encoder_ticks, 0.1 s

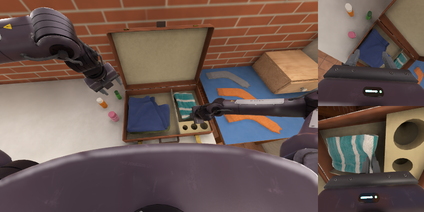R joints 74 59 -123 108 -27 -33 30, 421 -256 53, 35 2 -94, -94 -7 -35, 8. L joints 125 54 -116 125 -75 3 18, 452 205 357, 27 -1 -96, 60 -78 17, 69. Torso joints 844. Base. Camera 121 -3 757, 48 -2 -87, -4 -100 0
2892,2719,644,3276,1736,1675,2391,8,3465,2659,732,3472,1197,2088,2258,69,844,0,0,2048

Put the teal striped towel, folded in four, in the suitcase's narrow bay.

2888,2719,642,3276,1742,1672,2387,4,3465,2658,732,3472,1197,2088,2257,69,844,0,0,2048
